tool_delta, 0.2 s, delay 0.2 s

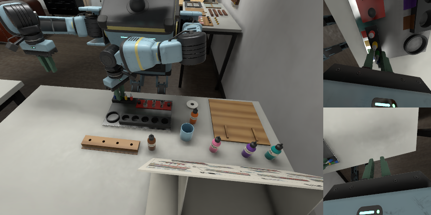R -483 373 602, 0 100 -1, -99 0 15, 19. L -192 500 569, 0 100 -1, -52 -1 -85, 19. Base. Camera 543, 1 71 70, 100 -2 0

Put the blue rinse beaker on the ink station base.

R500500500 L501500469
